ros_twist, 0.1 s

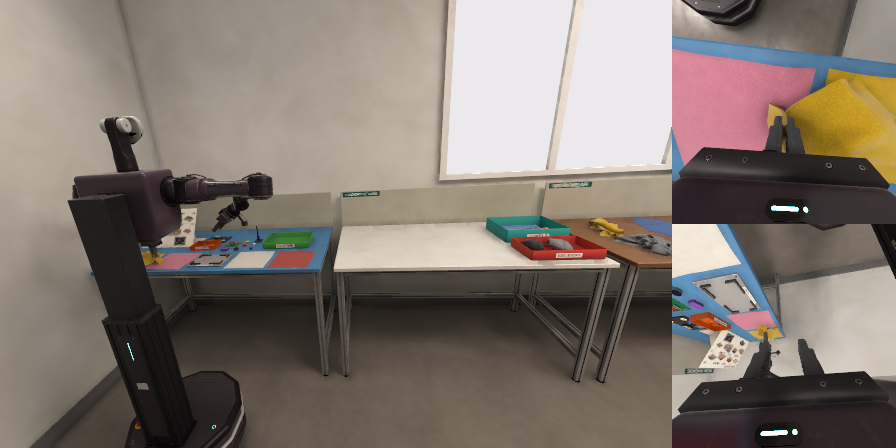R 330 -160 1118, 8 76 -64, -99 11 0, 40. L 541 422 882, 0 1 -100, -1 100 1, 5. Base. Camera -954 -913 1512, 95 10 -29, 8 -99 -6

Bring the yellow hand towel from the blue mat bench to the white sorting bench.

right_twist: {linear: {x: 0.000, y: 0.000, z: 0.000}, angular: {x: 0.00, y: 0.00, z: 0.00}}
right_gripper: {position: 0.040}
left_twist: {linear: {x: 0.002, y: 0.010, z: 0.123}, angular: {x: 0.00, y: -0.04, z: 0.00}}
left_gripper: {position: 0.000}
cmd_vel: {linear: {x: 0.000, y: 0.000}, angular: {z: 0.00}}
